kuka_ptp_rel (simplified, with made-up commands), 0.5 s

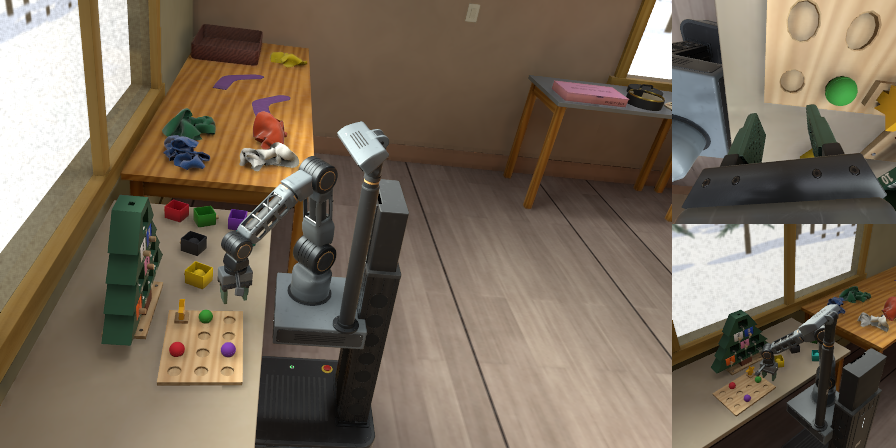R joints -40 0 125 0 55 108, 313 214 94, 0 0 -100, 92 39 0, 52. Torso joints 393. Base. Camera 221 1678 1261, -11 -85 -51, -99 5 13

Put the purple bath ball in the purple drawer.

PTP_REL {A1 -12.03, A2 14.63, A3 -18.08, A4 -0.06, A5 3.45, A6 12.07}
